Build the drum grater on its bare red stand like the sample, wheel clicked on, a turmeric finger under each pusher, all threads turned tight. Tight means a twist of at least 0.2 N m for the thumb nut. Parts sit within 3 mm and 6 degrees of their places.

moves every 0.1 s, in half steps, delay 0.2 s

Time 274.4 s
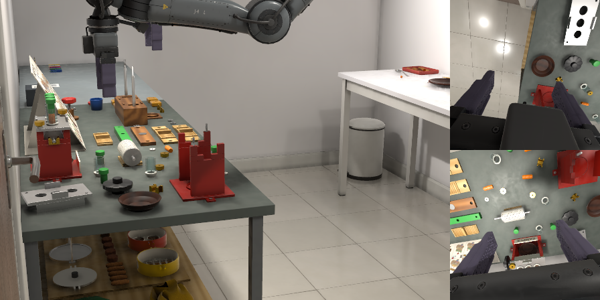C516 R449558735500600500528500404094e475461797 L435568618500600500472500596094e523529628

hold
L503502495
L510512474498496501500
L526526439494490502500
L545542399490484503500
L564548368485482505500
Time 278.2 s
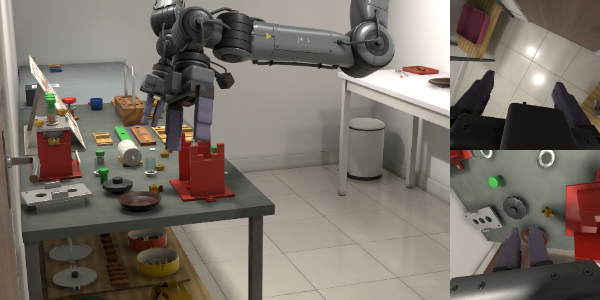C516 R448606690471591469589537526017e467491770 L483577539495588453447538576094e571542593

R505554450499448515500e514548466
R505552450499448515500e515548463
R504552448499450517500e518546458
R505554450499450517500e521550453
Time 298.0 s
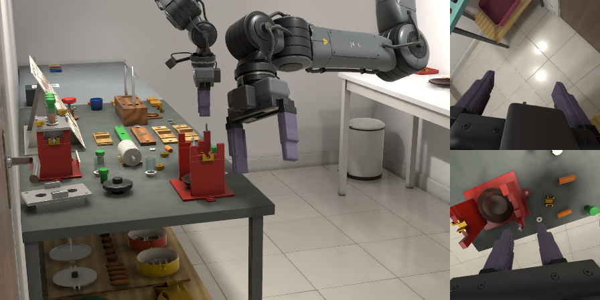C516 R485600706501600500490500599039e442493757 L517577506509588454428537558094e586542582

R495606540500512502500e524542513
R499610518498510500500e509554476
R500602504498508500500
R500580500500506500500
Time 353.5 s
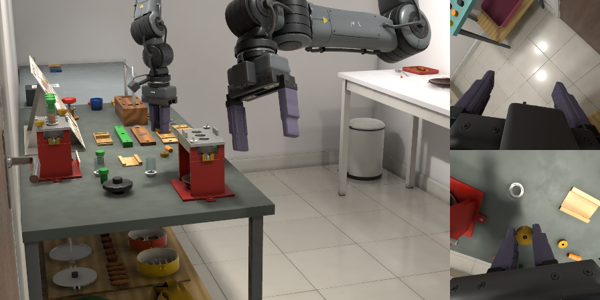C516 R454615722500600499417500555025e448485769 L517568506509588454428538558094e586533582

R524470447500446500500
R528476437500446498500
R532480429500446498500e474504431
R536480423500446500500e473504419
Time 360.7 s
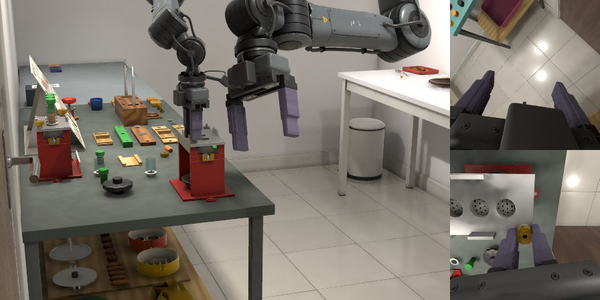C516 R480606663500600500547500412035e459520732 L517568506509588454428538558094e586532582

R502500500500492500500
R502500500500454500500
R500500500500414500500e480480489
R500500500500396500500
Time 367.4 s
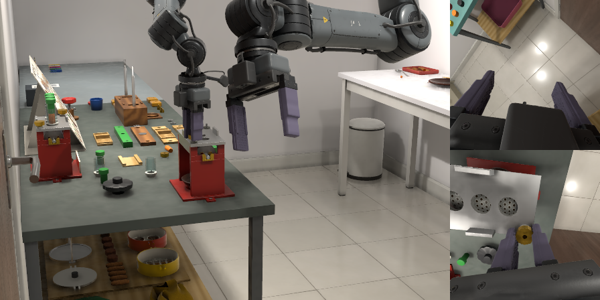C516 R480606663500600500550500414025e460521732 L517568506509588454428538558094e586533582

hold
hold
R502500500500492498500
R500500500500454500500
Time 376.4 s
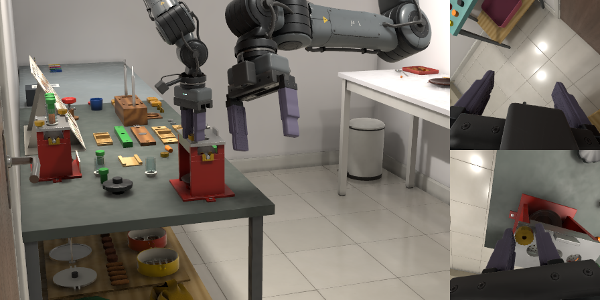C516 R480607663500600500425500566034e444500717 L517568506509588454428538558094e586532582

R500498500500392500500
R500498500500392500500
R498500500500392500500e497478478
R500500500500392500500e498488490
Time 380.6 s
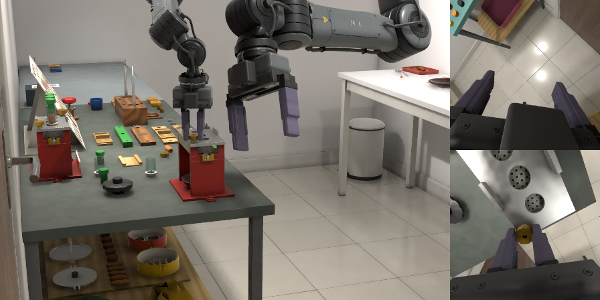C516 R480607663500600500598500481026e458519731 L517567506509588454428538558094e586532582

R500500504500602500510
R500500504500562500508
R500500502500522500500
hold
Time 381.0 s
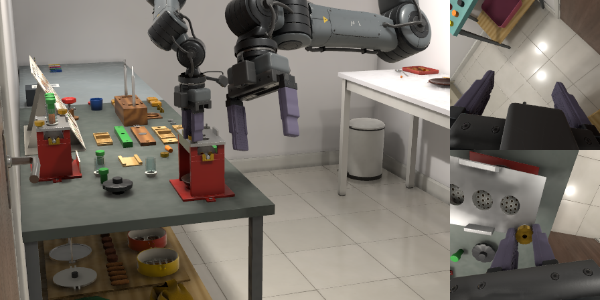C516 R480607663500600500555500416026e460521732 L517567506509588454428538558094e586532582

R502500500500492500500
R502500500500454500500
R502500500500412500500
R500500498500394500500
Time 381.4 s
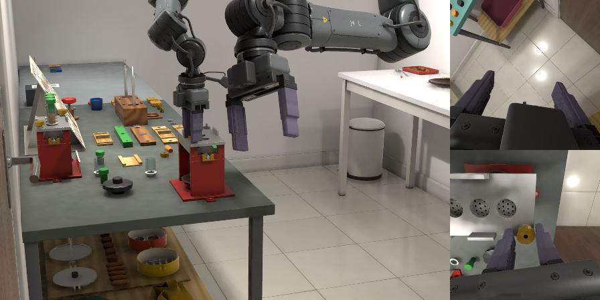C516 R480607663500600500552500415034e460521733 L517568506509588454428538558094e586532582

R502500498500392500500
R502500500500392500500e475474483
R500500502502392500500
R498498500500392500500
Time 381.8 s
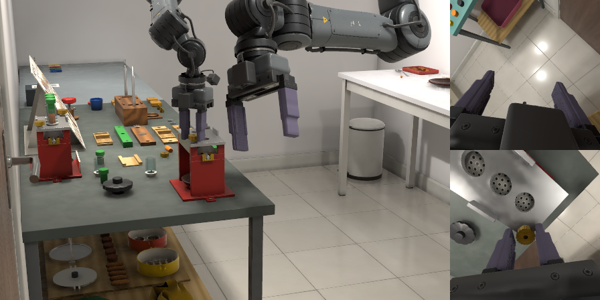C516 R480607663500600500594500466034e457518731 L517568506509588454428538558094e586532582

R502500500500392498500
R502500500500392500500
R500500500500392500500
R500500500500392500500e479470479
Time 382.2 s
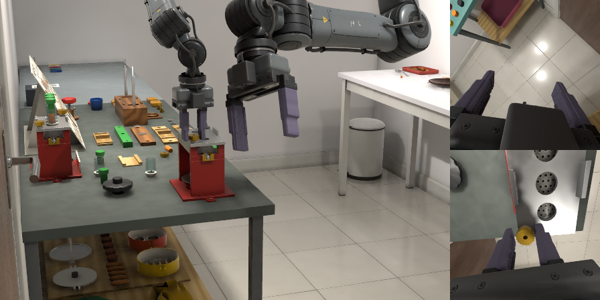C516 R480607663500600500589500546034e452513727 L517568506509588454428538558094e586532582

R500500500500392500500
R500498500500392500500
R500498502500392500500
R500500502500392500500
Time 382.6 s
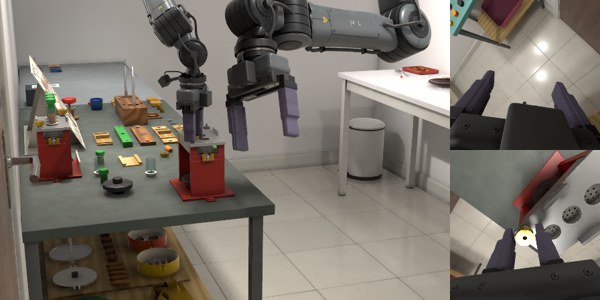C516 R480607663500600500527500596034e448507723 L517568506509588454428538558094e586532582

R500500500500392500500
R500500500500392500500e485468472
R500500500500392500500
R498500500500392500500
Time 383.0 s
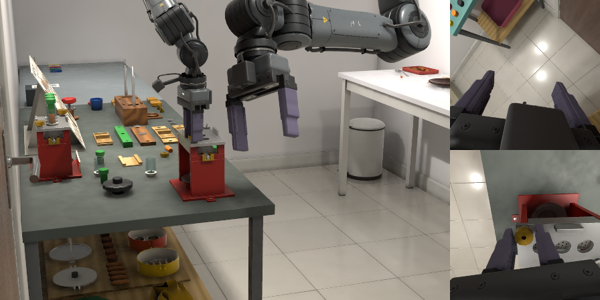C516 R480607664500600500448500585034e445502719 L517568506509588454428538558094e586532582

R500500500500392500500
R500500500500392500500
R500498498500392500500e493464464
R498498500500392498500e495472474
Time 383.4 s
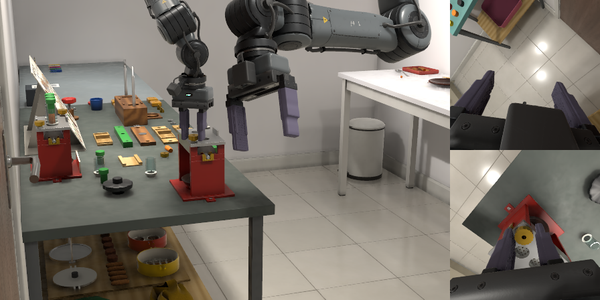C516 R480607664500600500402500520034e443495712 L517568506509588454428538558094e586532582

R498500500500392498500e500490490
R500500500500394500500e500500500
R502500500500400500500e500500498
R500500500500436500500
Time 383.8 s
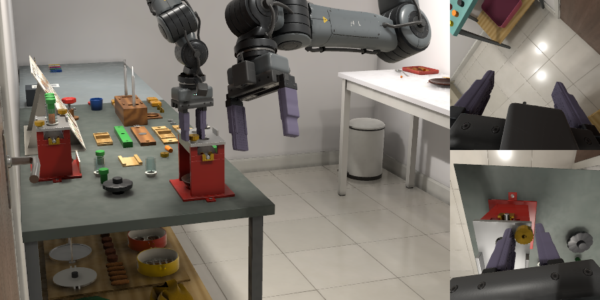C516 R480607663500600500418500442034e442490707 L517567506509588454428538558094e586532582

hold
hold
R500500500500500500467
hold
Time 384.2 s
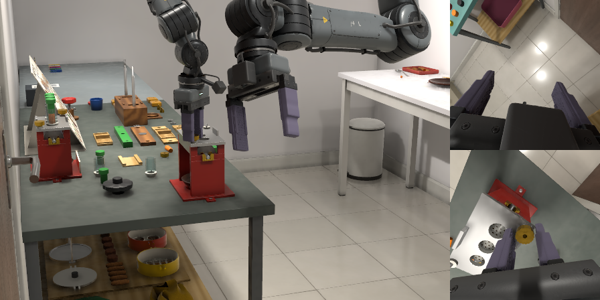C516 R480607663500600500455500411034e442489707 L517568506509588454428538558094e586533582

hold
hold
hold
hold
hold
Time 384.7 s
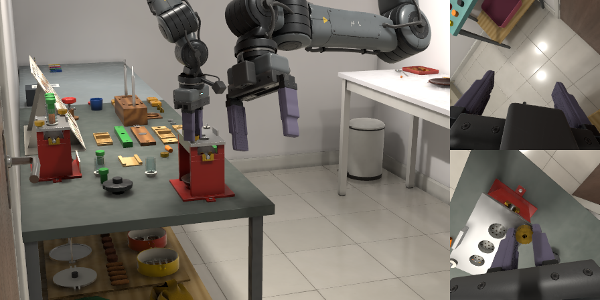C516 R480607663500600500455500411025e442489707 L517568506509588454428538558094e586533582

hold
R502500500500544500500
R502500500500588500500
R502500500500602500500
R502500500500602500500
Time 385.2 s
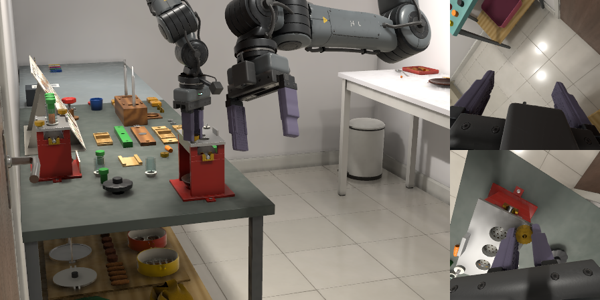C516 R480607664500600500436500423024e442490708 L517568506509588454428538558094e586533582

R500500498500604500500
R500500498500604500500
R500500498500604500500
R500500498500602500500
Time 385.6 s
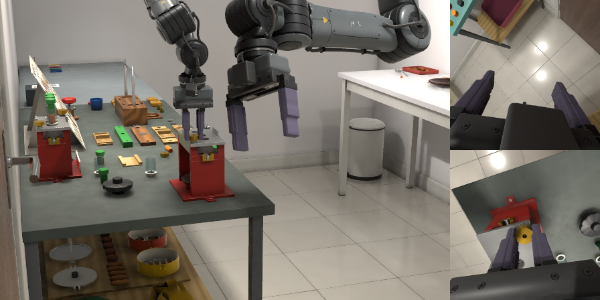C516 R480607664500600500400500491024e443497715 L517568506509588454428538558094e586533582

R498500498500602500500
R498500498500604500500
R498500498500604500500
R498500498500604500500
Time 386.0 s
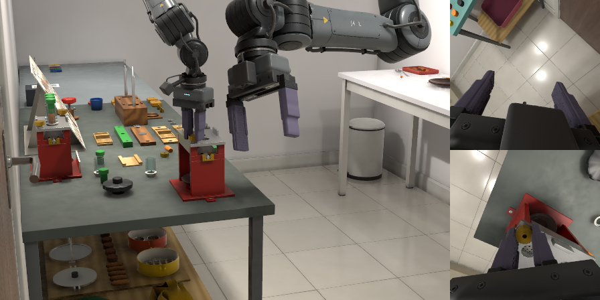C516 R481607664500600500422500563024e446504721 L517568506509588454428538558094e586533582

R496500498500604500500
R496500500500604500500e514520514
R496500500500602500500
R496500500500598500500
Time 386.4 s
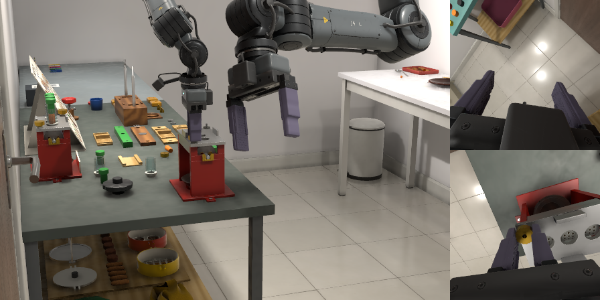C516 R481607663500600500490500599024e450510725 L517568506509588454428538558094e586533582

R496500502500580500500
R496500502502560500500
R496500502502550500500
R496500502500548500500
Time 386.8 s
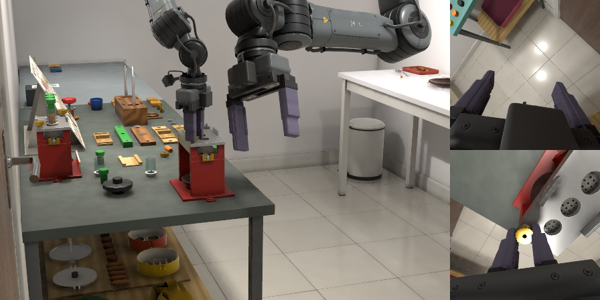C516 R481607663500600500553500585024e453514728 L517568506509588454428538558094e586533582

R496500502500548500500
R496500504502548500500
R496500504502548500500
R496500504500548500500
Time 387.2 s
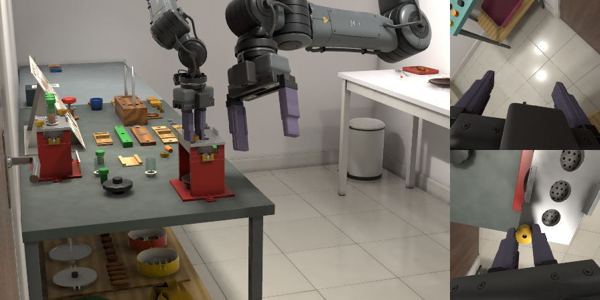C516 R481607663500600500580500560024e455517730 L517568506509588454428538558094e586533582

R498500504500548500500
R498500504502546500500
R498500504502534500500
R498500504502522500500
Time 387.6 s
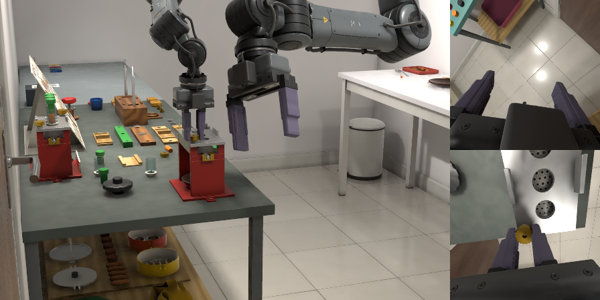C516 R480607663500600499596500528024e458519731 L517567506509588454428538558094e586533582

R498500504500518500500
R498500504500518500500e498498500
R498500504502518500500
R498500504502518500500
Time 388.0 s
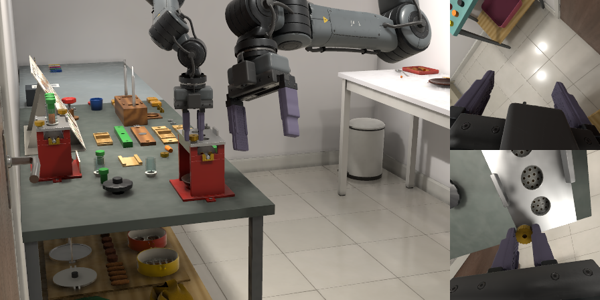C516 R480607663500600499599500511024e459520732 L517567506509588454428538558094e586533582

R498500504500518500500
R498500502500496500500
hold
hold
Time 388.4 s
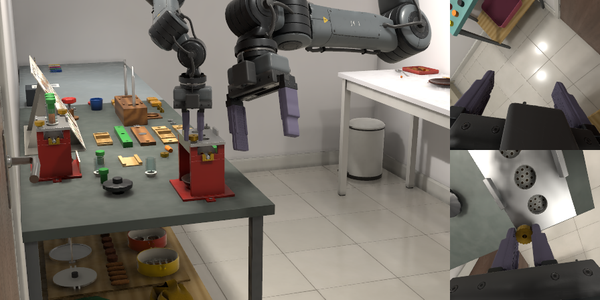C516 R480607663500600499600500501024e459520732 L517567506509588454428538558094e586533582

hold
hold
R498500500500518500500e492492492
R498500500500538500510
R498500500500532500500e496496496
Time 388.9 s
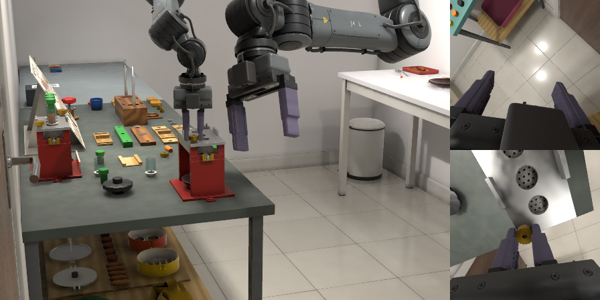C516 R480607663500600500600500503024e459520732 L517568506509588454428538558094e586533582

hold
hold
hold
hold
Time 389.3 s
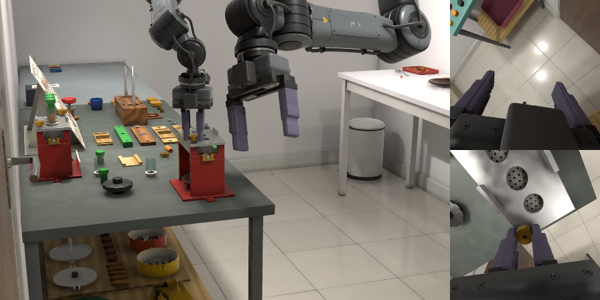C516 R480607663500600500599500487031e457519731 L517568506509588454428538558094e586533582

hold
hold
R500476504500488500500e484482497
R496456512500476500507e468462497
R487462530500466500500e458450511
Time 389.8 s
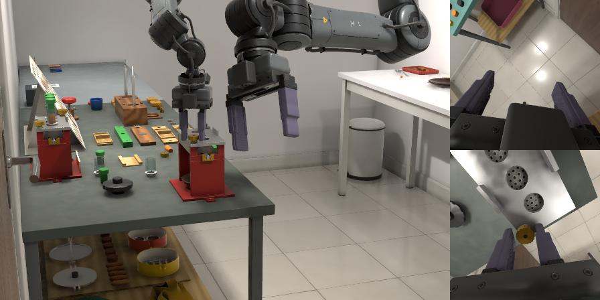C516 R480607663500600500599500486034e457519731 L517568506509588454428538558094e586533582

R486482550500456500500e465454533
R478500579502450500500e478462567
R473512599500446500500e491464594
R467518609500446500500e503466610
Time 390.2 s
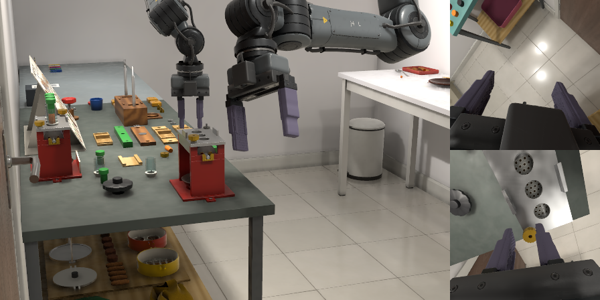C516 R478600669500600499599500511038e450510734 L517568506509588454428538558094e586533582

R467518611500444500500
R467518609500442500500
R465518609500442500500
R467518609500444500500
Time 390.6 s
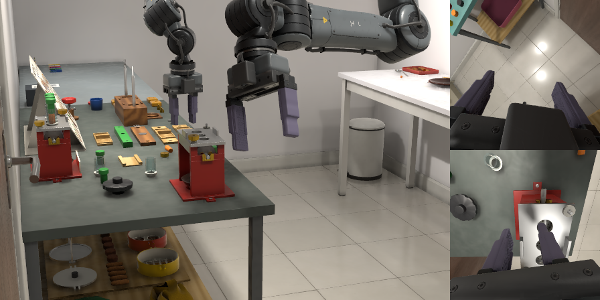C516 R471604695500600500584500554041e451499762 L517568506509588454428538558094e586533582

R467518609500444500500
R467518609500442500500
R467518609500442500500
R469518609500444500500
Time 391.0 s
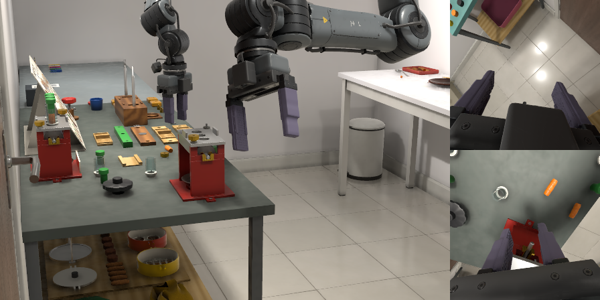C516 R463608719500600500554500584041e456488779 L517568506509588454428538558094e586533582

R467518609500444500500
R467518609500442500500
R469522603500442500500
R475536587500444500500
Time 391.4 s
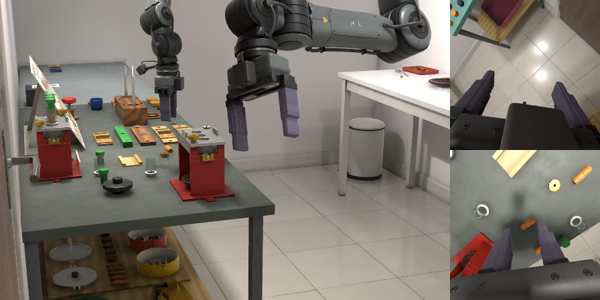C516 R457611740500600500520500598041e460482787 L517568506509588454428538558094e586533582

R480552563498446502500
R491578532500446500500e483546467
R496594510500448500500
R496582496500458502500
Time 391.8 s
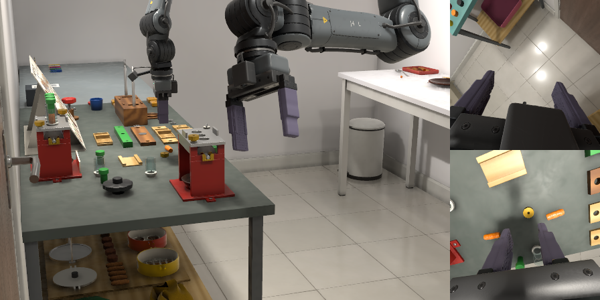C516 R452621760500600500473500596041e461484787 L517568506509588454428538558094e586533582

R502556502502472502500
R502528502500486500500
hold
hold
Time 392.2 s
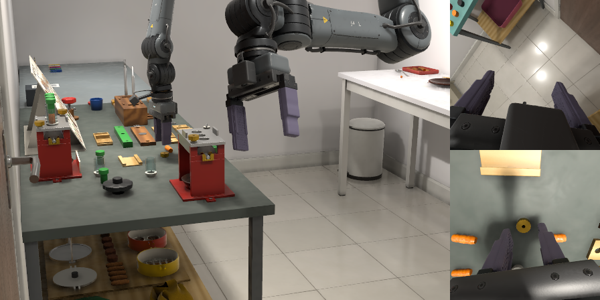C516 R451636760500600500448500586041e459494780 L517567506509588454428538558094e586533582

hold
R504518498
R506534498
R508540498
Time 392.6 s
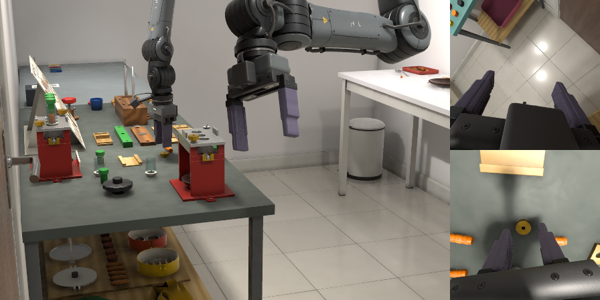C516 R451637761500600500447500585041e459494779 L517568506509588454428538558094e586533582

R502536500
R500522500
hold
hold
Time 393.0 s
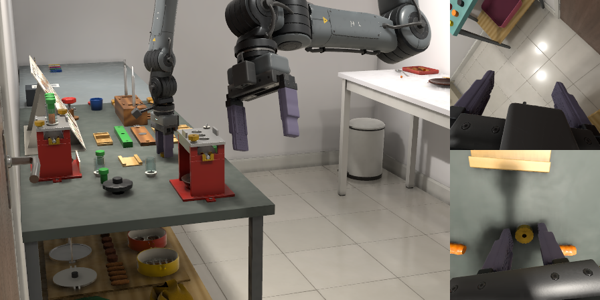C516 R452646760500600500447500585041e460501775 L517568506509588454428538558094e586533582

R500500500500502500460
hold
hold
hold
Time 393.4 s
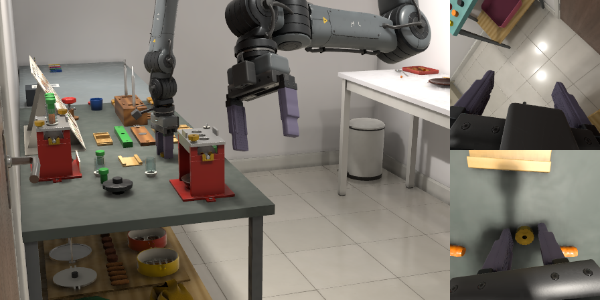C516 R452646760500600500448500585041e460502774 L517568506509588454428538558094e586533582

hold
hold
hold
hold
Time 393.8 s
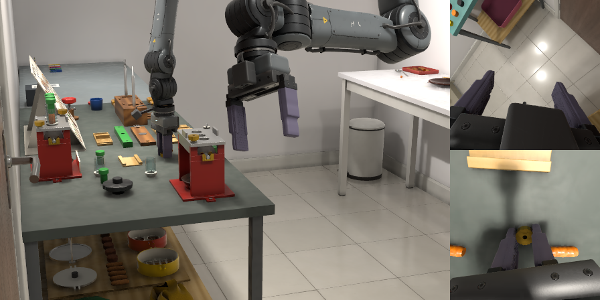C516 R452646760500600500448500585025e460502774 L517568506509588454428538558094e586533582

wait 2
R508488488500488500500
R517476471500474500500
R525464457500462502500
R532456447500452500500
R534452441500448500500
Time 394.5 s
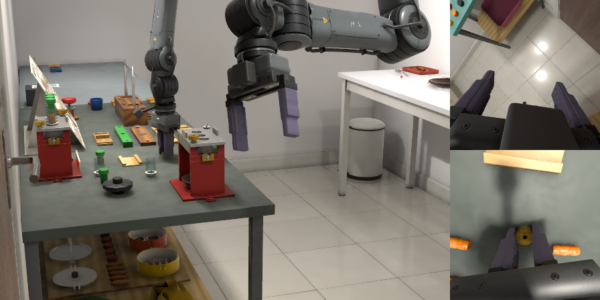C516 R454643757500600500440500580024e459500775 L517568506509588454428538558094e586533582

R534452439500446500500
R536452439500446500500e482478491
R536452439502446498500e482482487
R534452439500446500500e486486488
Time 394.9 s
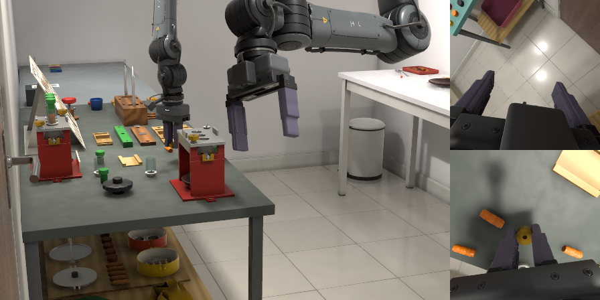C516 R462632743499600500412499547024e456493776 L517568506509588454428538558094e586533582

R536452439500446500500
R538452441500446500500
R536452439500448500500
R536452439500448498500
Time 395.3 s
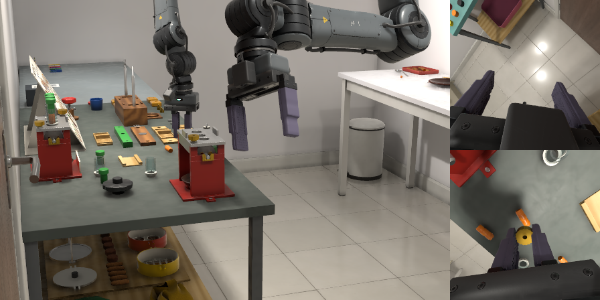C516 R470621730499600500400499507024e452490773 L517568506509588454428538558094e586533582

R536452439502446498500
R534452439502446500500
R536452439500446500500
R536452441500448500500e474504441
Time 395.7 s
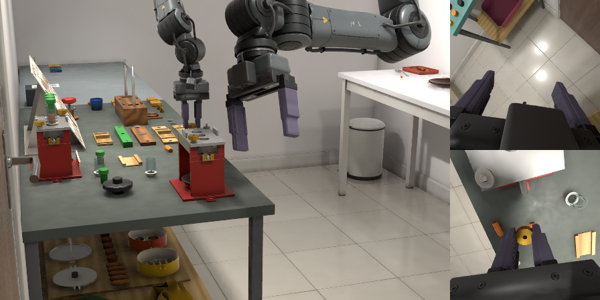C516 R477612718500600500404500472024e449490768 L517568506509588454428538558094e586533582

R532456445500452500500e474502433
R525466455500462500500
R517476471500472500500
R510488486
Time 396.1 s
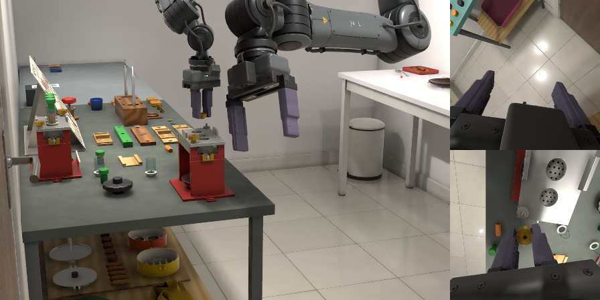C516 R485601705499600500423499437024e444491755 L517568506509588454428538558094e586533582

R504496496
hold
hold
hold
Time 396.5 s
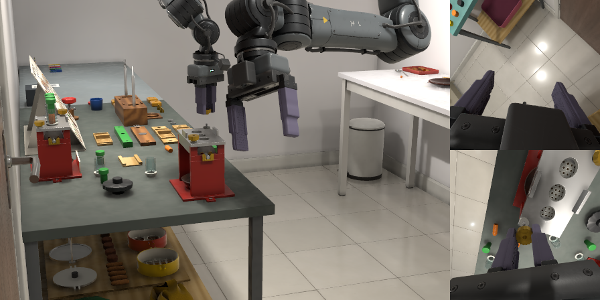C516 R487598701499600500431499428024e442491750 L517568506509588454428538558094e586533582

R500504500
R500508500
R500510500500498500500
R500510500
R500510500
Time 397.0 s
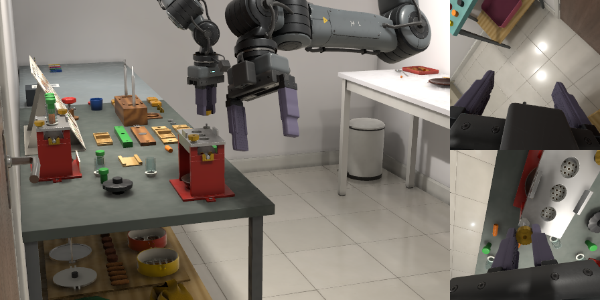C516 R487599701500600500431500428024e442491750 L517568506509588454428538558094e586533582

R500512500
R500512500
R500510500
R500510502
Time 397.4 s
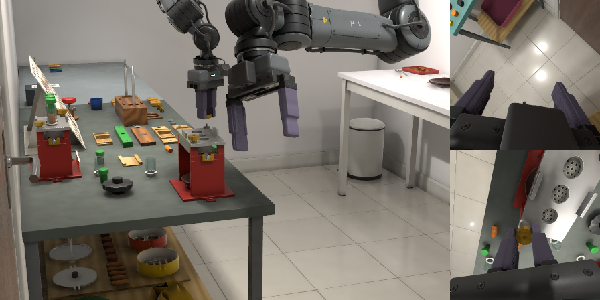C516 R487602701499600500432499427024e443492750 L517568506509588454428538558094e586533582

R500512502
R500512500
R500510498
R498510500
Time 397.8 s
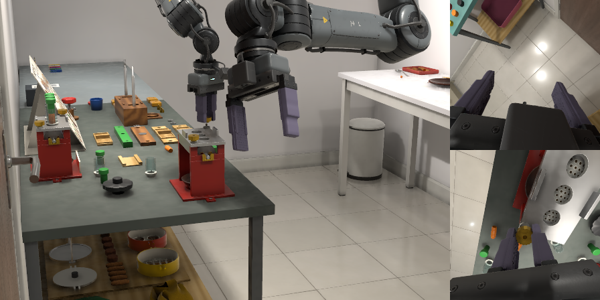C516 R487604701500600500431500427024e443494749 L517568506509588454428538558094e586533582

R500508500
hold
R500500500
hold
